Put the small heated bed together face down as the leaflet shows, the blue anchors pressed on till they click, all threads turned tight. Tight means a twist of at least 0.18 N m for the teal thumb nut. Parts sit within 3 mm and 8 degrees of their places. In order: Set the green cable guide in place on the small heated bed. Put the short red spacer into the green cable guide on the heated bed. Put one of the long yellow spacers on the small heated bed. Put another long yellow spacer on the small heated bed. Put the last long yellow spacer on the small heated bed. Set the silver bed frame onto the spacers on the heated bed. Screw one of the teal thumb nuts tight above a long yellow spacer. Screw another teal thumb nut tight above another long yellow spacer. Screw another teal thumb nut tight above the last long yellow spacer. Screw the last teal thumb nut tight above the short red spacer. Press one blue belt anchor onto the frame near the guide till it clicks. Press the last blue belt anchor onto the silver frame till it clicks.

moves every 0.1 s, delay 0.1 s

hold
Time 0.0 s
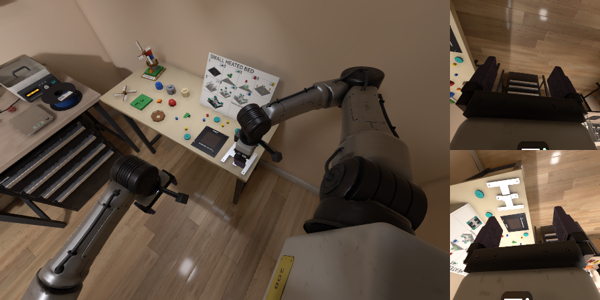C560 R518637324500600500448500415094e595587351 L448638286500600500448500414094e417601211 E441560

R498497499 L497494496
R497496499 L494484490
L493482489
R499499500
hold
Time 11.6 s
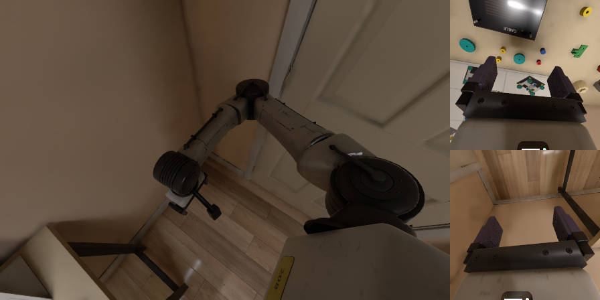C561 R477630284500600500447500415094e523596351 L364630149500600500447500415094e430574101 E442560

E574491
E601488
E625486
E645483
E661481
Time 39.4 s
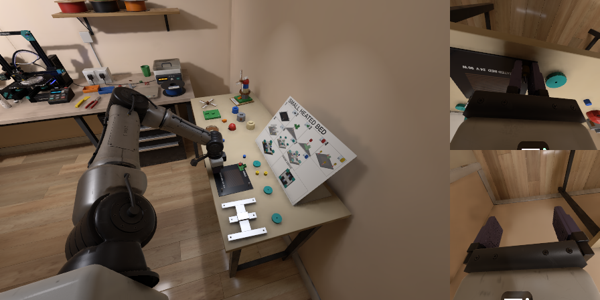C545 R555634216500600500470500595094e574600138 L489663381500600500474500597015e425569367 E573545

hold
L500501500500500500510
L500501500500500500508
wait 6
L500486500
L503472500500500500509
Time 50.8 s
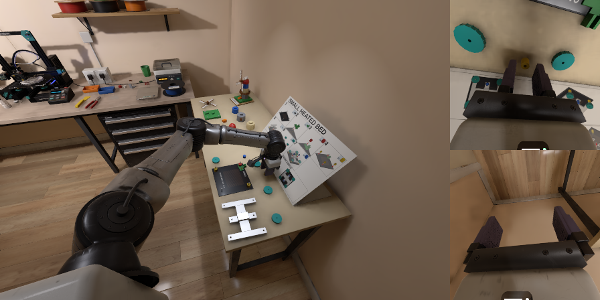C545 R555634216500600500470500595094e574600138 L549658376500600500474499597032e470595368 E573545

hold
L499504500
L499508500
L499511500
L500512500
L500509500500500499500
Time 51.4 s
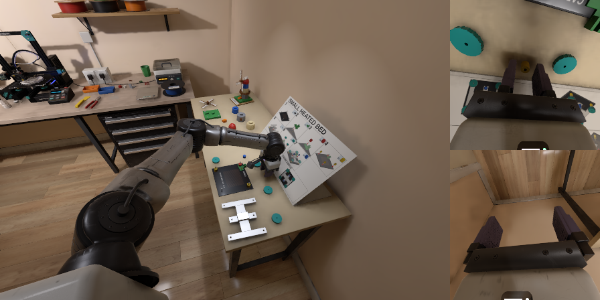C545 R555634216500600500470500595094e574600138 L549661376500600500474500597032e470596367 E573545

L500505500
hold
L500501500
L500500500500500500468
L500500500
hold
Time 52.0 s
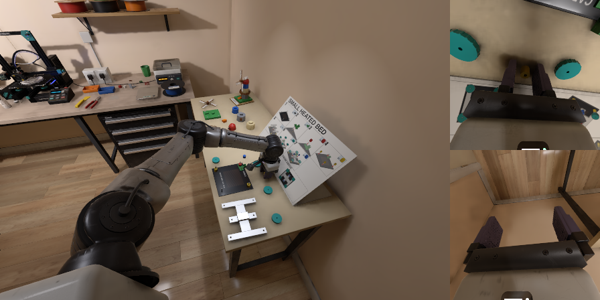C545 R555634216500600500470500595094e574600138 L549664376501600500474500597032e470597367 E573545

hold
hold
hold
hold
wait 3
L499488499
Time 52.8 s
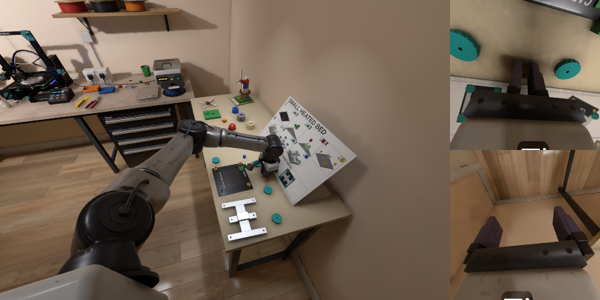C545 R555634216500600500470500595094e574600138 L549664376501600500474500597014e470597367 E573545

L495476498
L483470493
L469473486
L459481481
L455489479
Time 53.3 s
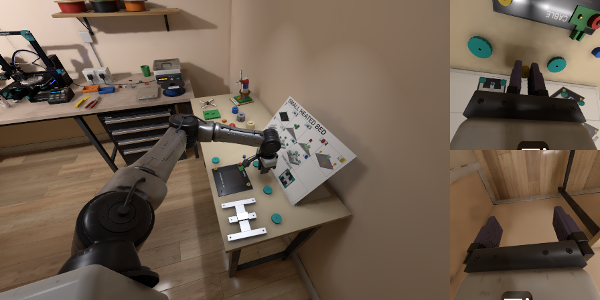C545 R556631216500600500469500595094e577597138 L541650373501600501472499596014e461589369 E573545

L454495478
L454498478
L453501478
L452501478
L453501478
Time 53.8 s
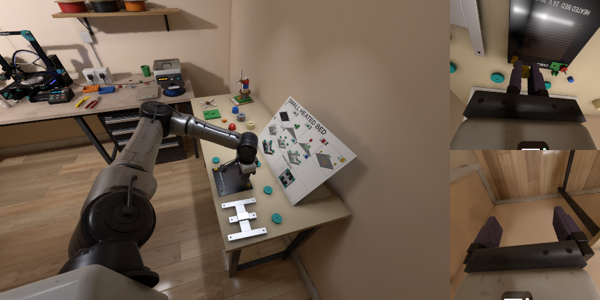C545 R555634216500600500470500595094e574600138 L518650362501600501474499597014e440581370 E573545

L455501479
L463503482
L473506487
L486508493
L496508498
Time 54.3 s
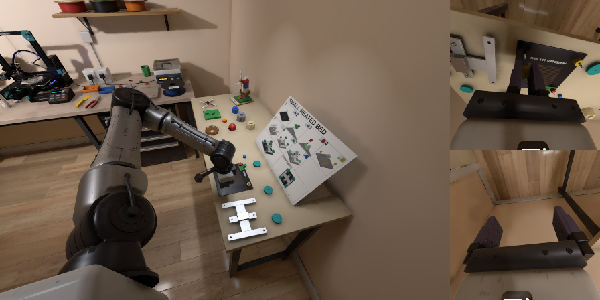C545 R555634216500600500470500595094e575600138 L498651352501600501474500597014e426569367 E573545

L500507500
hold
L500502500
hold
hold
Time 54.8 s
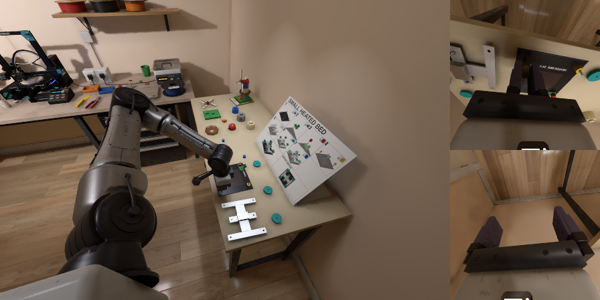C545 R555634216500600500470500595094e574600138 L497654351501600500474500597014e426569367 E573545

hold
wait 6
L500502500
L499503500
L499504500
L500505500
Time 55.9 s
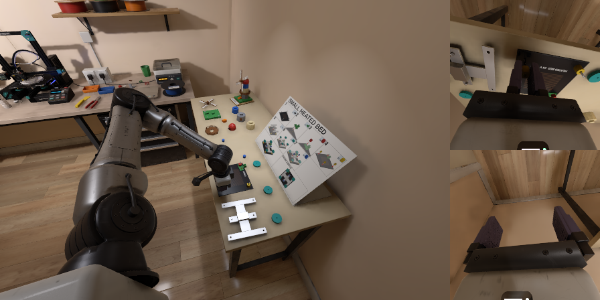C545 R555634216500600500470500595094e574600138 L496655351501600500474500597014e426570367 E573545

L501506500
L500506500
L500506500
L500506500
L500506500
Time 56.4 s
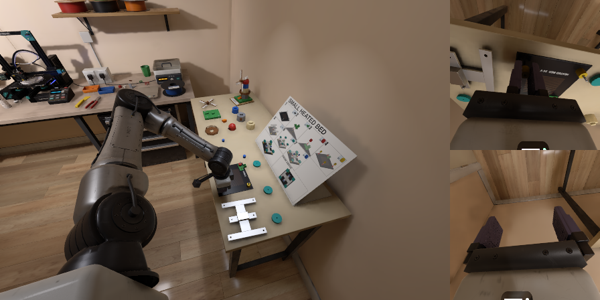C545 R555634216500600500470500595094e574600138 L496658351500600500474500597014e428571368 E573545

L500506500
L500506500
L500505500
L500505500
L500506500
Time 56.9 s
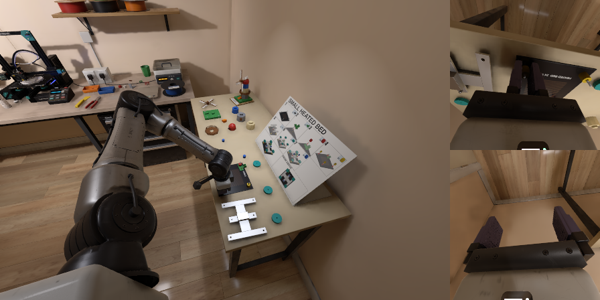C545 R555634216500600500470500595094e574600138 L497661351501600500474500597014e428572368 E573545

L500506500
L500505500
hold
hold
L500501500500500499510
L500501500500500499508
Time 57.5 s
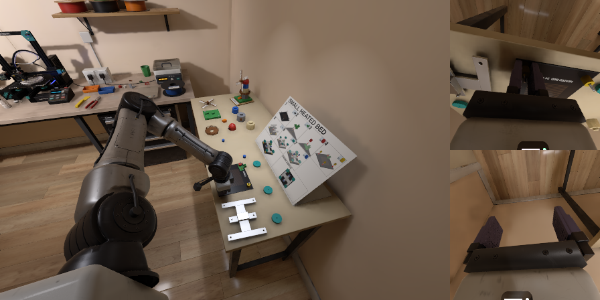C545 R555634216500600500470500595094e574600138 L496663351501600500474500597014e429573368 E573545

L500501500500500500500
hold
hold
hold
hold
hold
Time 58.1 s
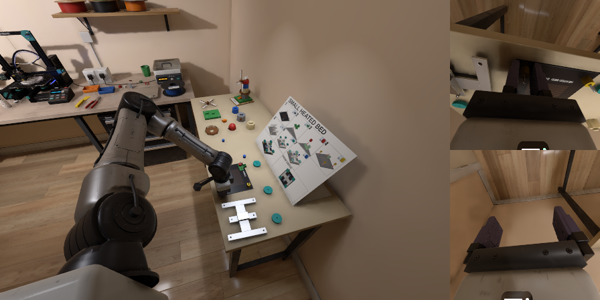C545 R555634216500600500470500595094e574600138 L496663351501600500474500597022e429573368 E573545

L500487500
L501475498500500500519
L509470488500501500500
L517474475500503500500
L525485464500503500500
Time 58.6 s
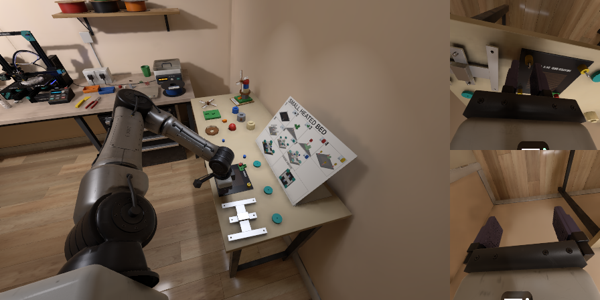C545 R555634216500600500470500595094e575600138 L500653346501600500476500597033e429572368 E573545

L529495460500503500500
L530500458500503501500e540532507
L529500459500503501500e543531504
L525499465500502500500
L517502474499501500500
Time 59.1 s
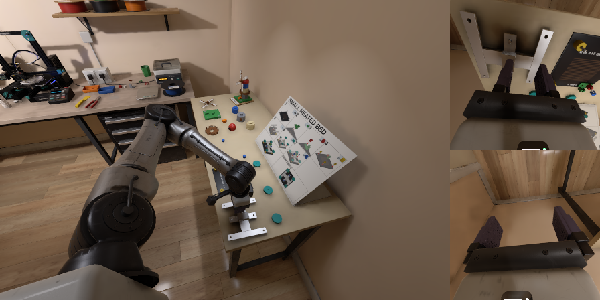C545 R555634216500600500470500595094e574600138 L513651327500600501480499598041e444584370 E573545

L509505486499501500500
L503508496
L500509500
L500507500
L500504500
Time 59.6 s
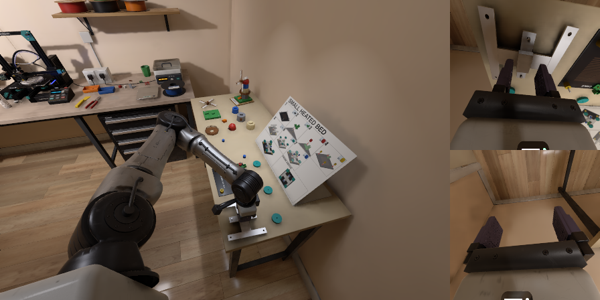C545 R555634216500600500470500595094e574600138 L517655322500600500481500598041e453591370 E573545

L500503500
hold
hold
hold
L501504500
L502508500500499500500
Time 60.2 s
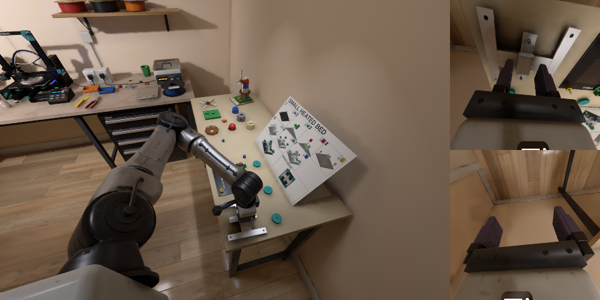C545 R555634216500600500470500595094e574600138 L517655322500600500481500598041e453592370 E573545

L502511500
L501511500
L500509500
L499506500
hold
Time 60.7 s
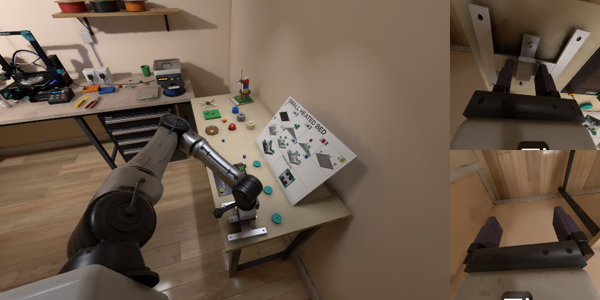C545 R555634216500600500470500595094e574600138 L517660322500600500480500598041e454594369 E573545

hold
L500500500500500500460
L500500500500500500460
L500500500500500500460
L501500500500500500460
hold
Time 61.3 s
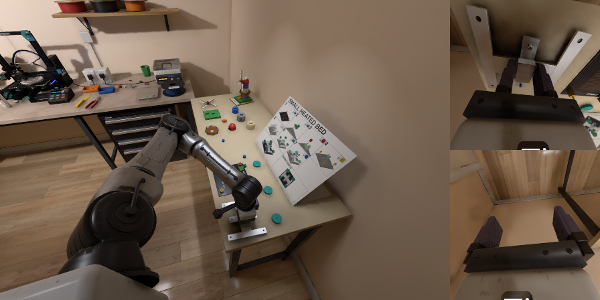C545 R555634216500600500470500595094e574600138 L517661322500600500480500598027e454594369 E573545

hold
L500500500
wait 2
L499488502
L498476507
L496472522501499500500
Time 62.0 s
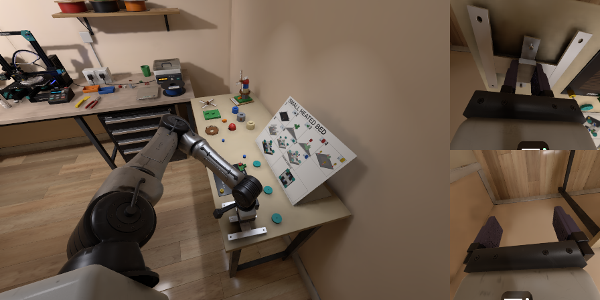C545 R555634216500600500470500595094e574600138 L517658323500600500480500598026e452592370 E573545

L493477538500498500500
L491486547500498500500
L490493551
L490498551500499500500
L490499551500498500500
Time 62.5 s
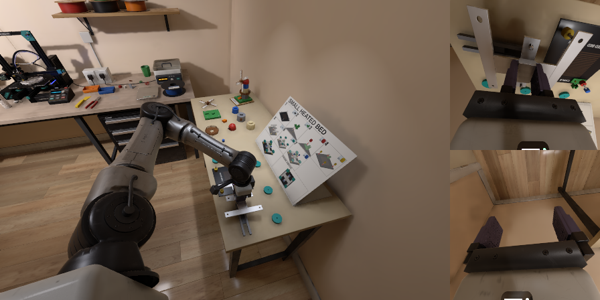C545 R555634216500600500470500595094e574600138 L514650341500600500478500598026e441581370 E573545

L490499551
L491499549501498500500
L493502541
L494505529
L497508515
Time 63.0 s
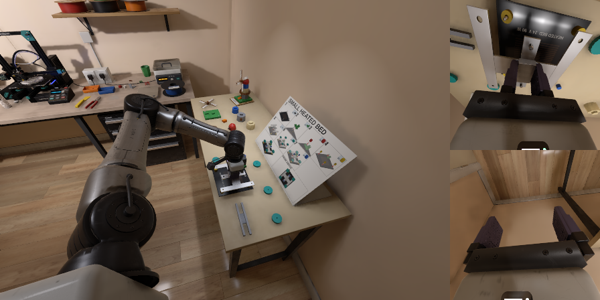C545 R555634216500600500470500595094e574600138 L509650367500600500475500597026e432575369 E573545

L499508505
L500506500
L500503500
L500501500
hold
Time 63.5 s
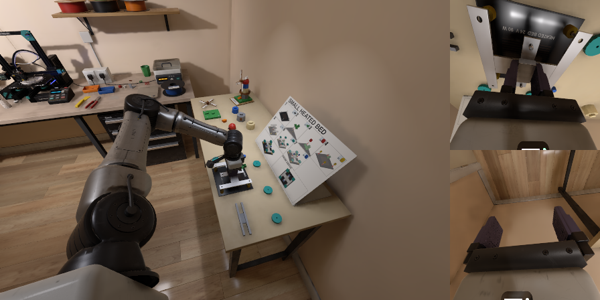C545 R555634216500600500470500595094e574600138 L508653370500600500476500597026e433575369 E573545

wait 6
L500500500
L499502500499499499500
L499503500
L499504500
L500504500
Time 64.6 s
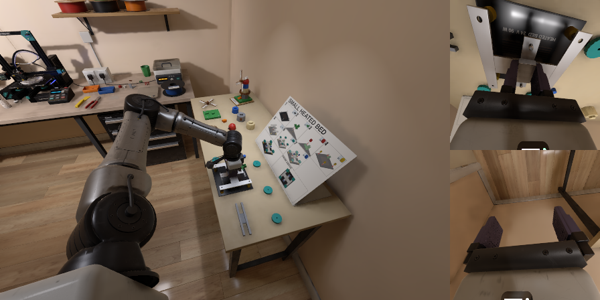C545 R555634216500600500470500595094e574600138 L508654370501600499475501597026e432575369 E573545

L500505500
L500505500
L500505500
L501505500
L501505500
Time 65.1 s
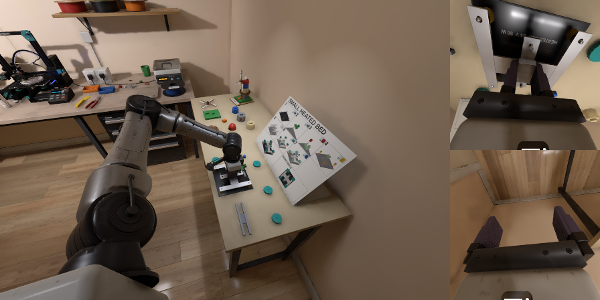C545 R555634216500600500470500595094e574600138 L508657370501600499475501597026e433576369 E573545

L500504500
hold
L500501500500500500500
hold
hold
L500500500
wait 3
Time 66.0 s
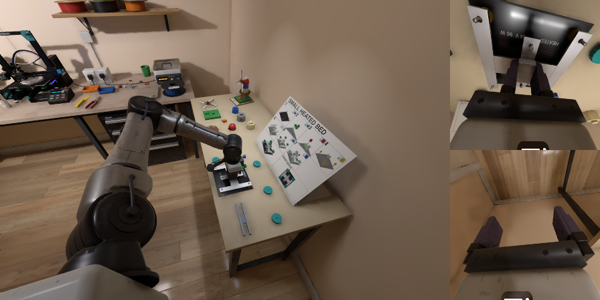C545 R555634216500600500470500595094e574600138 L508659370500600500475500597026e434577369 E573545

hold
hold
hold
hold
L500500500500500500510
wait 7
L501490499
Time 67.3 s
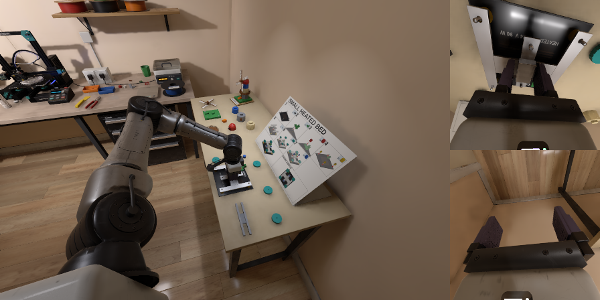C545 R555634216500600500470500595094e574600138 L508659370500600500475500597036e434577369 E573545

L505480498500500500518
L519480493
L534487486
L542494481
L543498481
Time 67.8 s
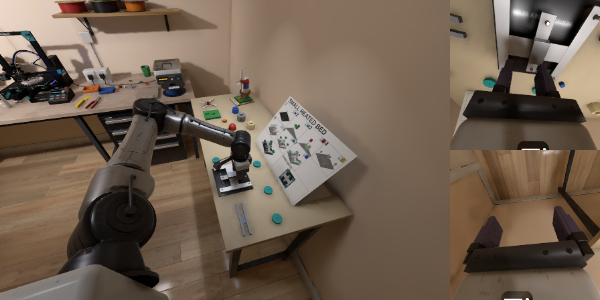C545 R555634216500600500470500595094e575600138 L517651366500600500475500597046e438579370 E573545

L542500482
L542500482
L543501482
L542502482
L532506486500499500500
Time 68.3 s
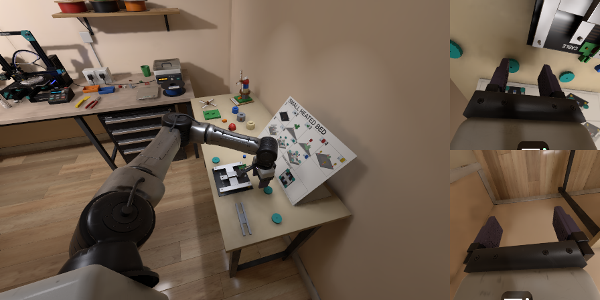C545 R555634216500600500470500595094e574600138 L540651357500600500475500597054e458592370 E573545

L521511491
L509513496
L503512499
L500509500
L500506500
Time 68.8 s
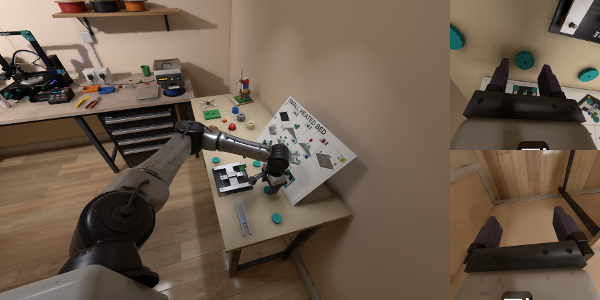C545 R555634216500600500470500595094e574600138 L548657353500600500474500596054e468598367 E573545

L500504500
L500503500
hold
hold
hold
L499504500e500497501
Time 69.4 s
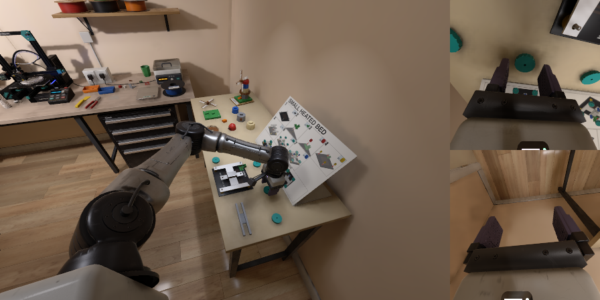C545 R555634216500600500470500595094e574600138 L548658353500600500474500596054e468599367 E573545

L499508500
L500511500
L500512499
L500509499
L500505500
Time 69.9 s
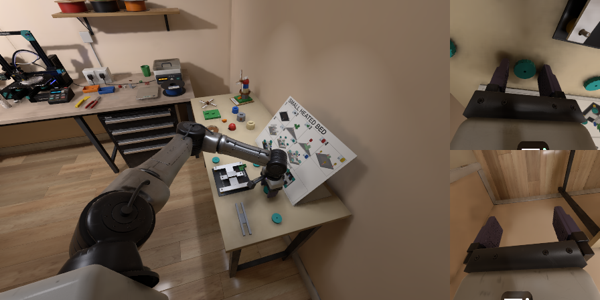C545 R555634216500600500470500595094e574600138 L547663353500600500474500596054e469599367 E573545

hold
L500501500
L500500500501500500460
L500500500501500500460
L500500500500500500460
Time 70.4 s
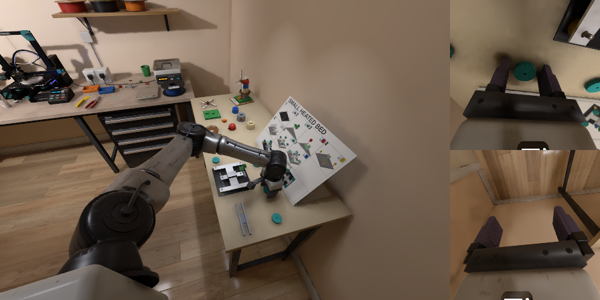C545 R555634216500600500470500595094e574600138 L547664353500600500474500596054e469600367 E573545

hold
L500500500500500500460
L500500500500500500460
hold
hold
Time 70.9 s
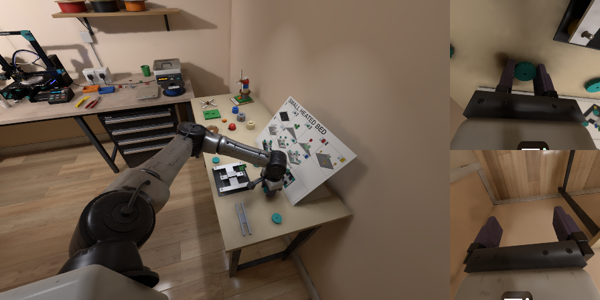C545 R555634216500600500470500595094e574600138 L547664353500600500474500596036e469600367 E573545

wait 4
L500491500500489500500
L499481500500477500500
L495472502500466500500
L488470504500459500500
L478477507500455500500
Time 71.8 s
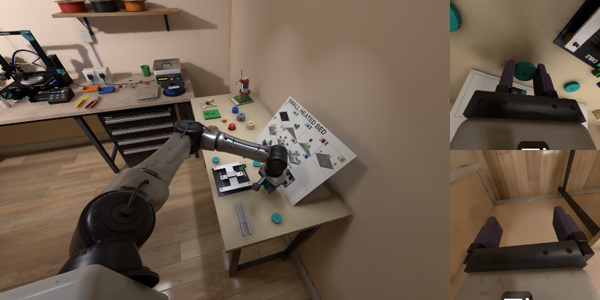C545 R555634216500600500470500595094e574600138 L545654354500600500434500575036e465596368 E573545

L470486509500455500500
L466494510499455500500
L466499510499456500500
L472504508500462500500
L481507505500472500500
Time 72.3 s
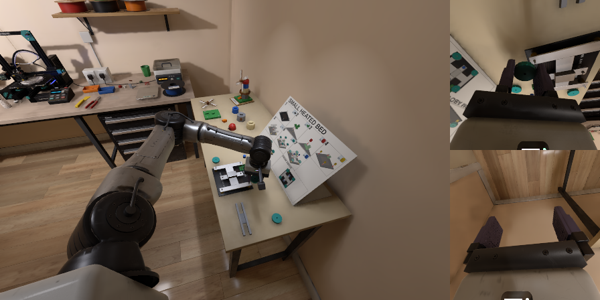C545 R555634216500600500470500595094e574600138 L530650358500600500401500513036e452590370 E573545

L491509502500485500500
L497508501
L500506500
L500504500
hold
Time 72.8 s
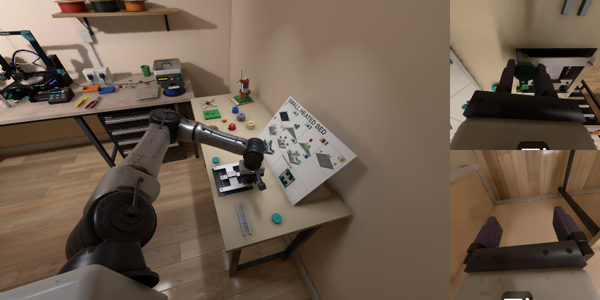C545 R555634216500600500470500595094e574600138 L527654359500600500400500494036e448589370 E573545

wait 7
L500501500
L500502499
L500503499
L501503499
L500504500
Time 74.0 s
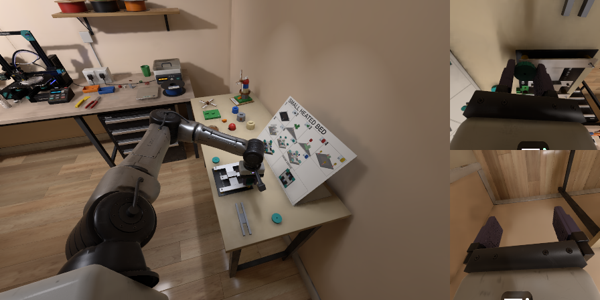C545 R555634216500600500470500595094e574600138 L527655359500600500400500494036e448589370 E573545

L500505500
L500505500
L500504500500500501500
L500503500
L500502500
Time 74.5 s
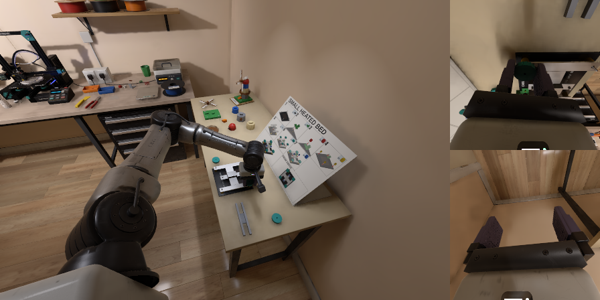C545 R555634216500600500470500595094e574600138 L527657359500600500400500494036e449590370 E573545

hold
hold
L500501500500522500500
L500501500500544500500e501495501
L499501500500554500500
L499501500500554500500
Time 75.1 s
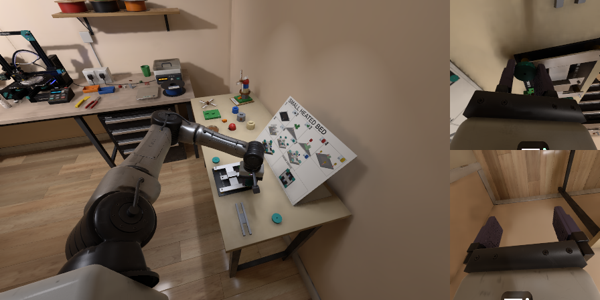C545 R555634216500600500470500595094e574600138 L527657359500600500406500533036e449589370 E573545

L500501500500554500500
L500501500500554500500
L500501501500555500500
L500501501500555500500
L500501501500554500500
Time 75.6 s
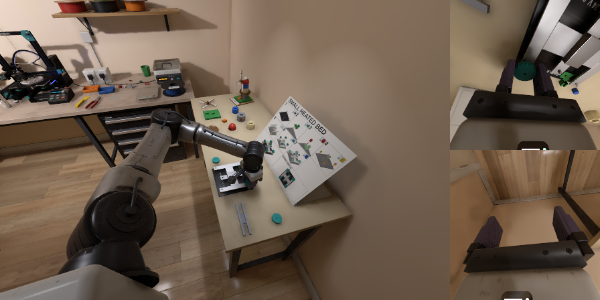C545 R555634216500600500470500595094e574600138 L527657359500600500466500594036e449589370 E573545

L500501501500554500500
L500501501500554500500
L500501501500554500500
L500501501500555500500
L500501501500555500500
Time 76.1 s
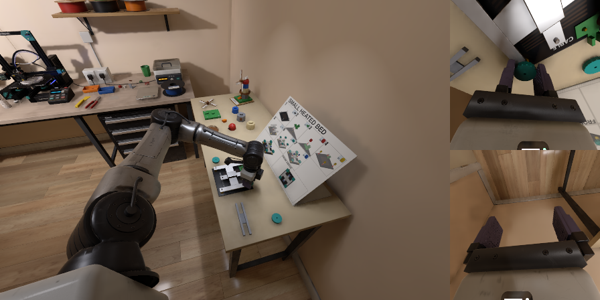C545 R555634216500600500470500595094e574600138 L527657359500600500559500581036e449589370 E573545

L500501501500554500500
L500501501500554500500e501496501
L501501501500555500500
L501501501500554500500
L501501501500554500500
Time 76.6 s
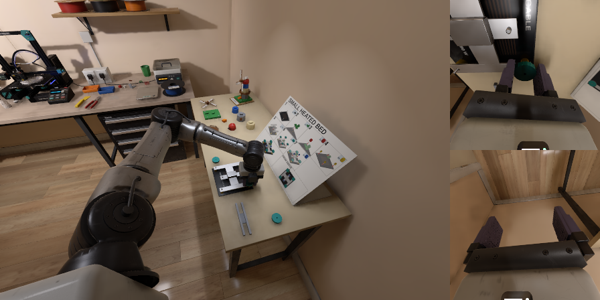C545 R555634216500600500470500595094e575600138 L527657359500600500600500495036e449587370 E573545

L501501500500555500500
L501501500500554500500
L501501500500554499500
L501501500500555499500
L501501500500551500500
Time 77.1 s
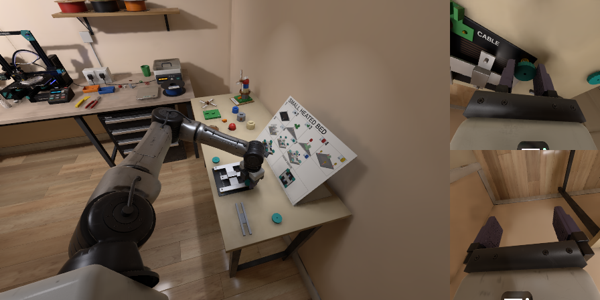C545 R555634216500600500470500595094e575600138 L527657359500600500551500414036e450588370 E573545

L501501500500533500500
hold
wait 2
L500500500500500500500
hold
hold
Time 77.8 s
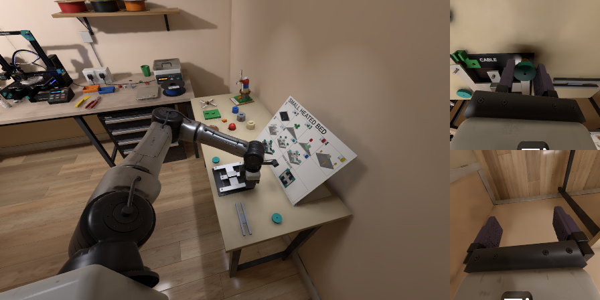C545 R555634216500600500470500595094e575600138 L527657359500600500504500400036e450588370 E573545

hold
L500500500500500500510
L500500500500500500508
hold
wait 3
L501500500500491500500
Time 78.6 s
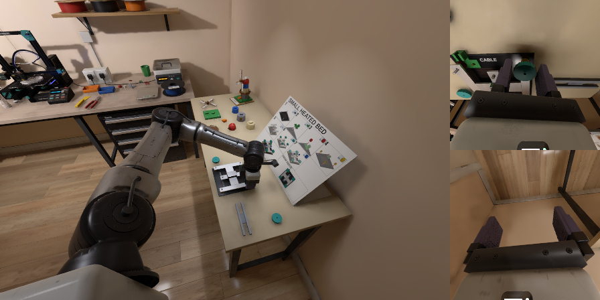C545 R555633216500600500470500595094e575600138 L527657359500600500504500400044e450588370 E573545

L501501500500470500500
L500501500500452500500
L500501500500445500500
L499500500500444500500
L500500500500444500500
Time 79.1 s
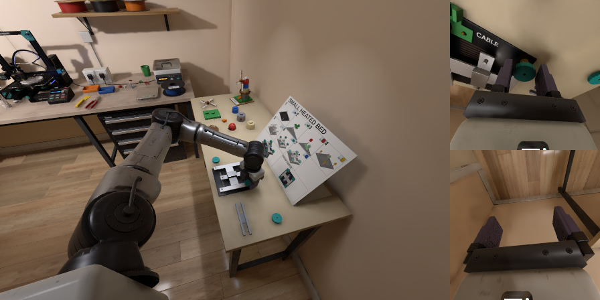C545 R555633216500600500470500595094e575600138 L527658359500600500566500425044e450588370 E573545

L500500500500443500500
L500500500500444500500
L500500500500444500500
L500500500500444500500
L500500500500443500500
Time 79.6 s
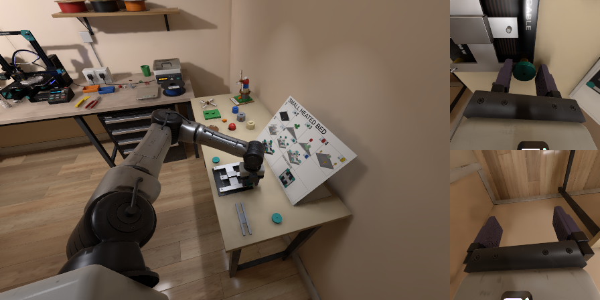C545 R555633216500600500470500595094e575600138 L527658359500600500598500517044e449589370 E573545

L500500500500443500500e502499500
L500500500500444500500
L500499500500444500500
L499500500500444500500
L500500500500444500500
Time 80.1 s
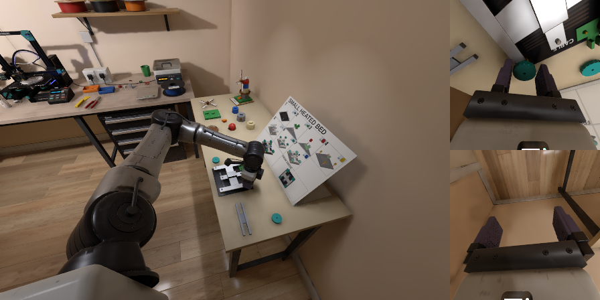C545 R555634216500600500470500595094e574600138 L527658359500600500527500596044e449589370 E573545

L500500500500443500500
L500500500500443500500
L500500500500444500500
L500500500500444500500e501497501
L500500500500444500500
